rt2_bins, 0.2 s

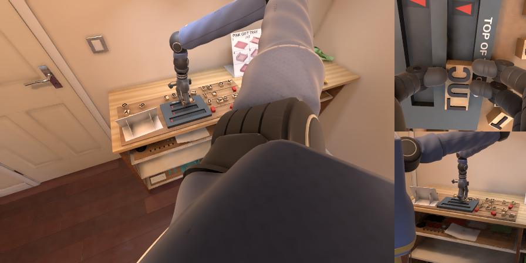R 568 -697 37, 1 -1 -100, 80 -60 1, 28, tips 0 -27 158, 15 23 160, -15 23 160. Base. Head -59 51. Camera 94 -75 707, 32 -53 -78, -86 -52 0

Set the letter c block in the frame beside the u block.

0 128 128 128 128 128 128 212 128 127 129 128 129 129 128 129 129 128 128 128 128 128
